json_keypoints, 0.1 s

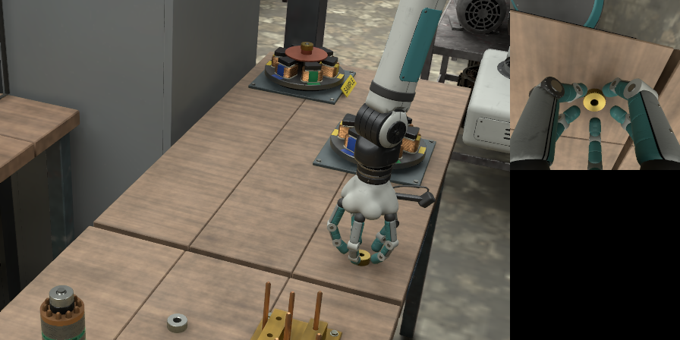R 297 307 888, 0 0 -100, 68 73 0, 46, tips 0 -31 147, 29 -9 147, 18 25 146, -18 25 146, -29 -10 146. Base. Camera 129 1565 1707, 26 -84 -47, -94 -32 6
{"arm": {"points": [297.0, 307.1, 1008.2, 274.7, 282.8, 888.2, 319.9, 330.9, 888.2], "thumb": [0.0, -30.9, 146.7], "index": [29.0, -9.4, 146.9], "middle": [18.3, 25.2, 146.4], "ring": [-18.0, 25.0, 146.4], "little": [-29.0, -9.5, 146.4]}, "base": [0.0, 0.0, 0.000]}

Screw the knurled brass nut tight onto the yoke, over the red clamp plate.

{"arm": {"points": [296.9, 306.7, 997.5, 276.2, 284.1, 877.5, 318.4, 329.1, 877.5], "thumb": [0.0, -27.8, 145.7], "index": [24.4, -7.8, 145.4], "middle": [15.8, 22.2, 145.4], "ring": [-16.0, 22.0, 145.4], "little": [-25.5, -8.5, 145.4]}}
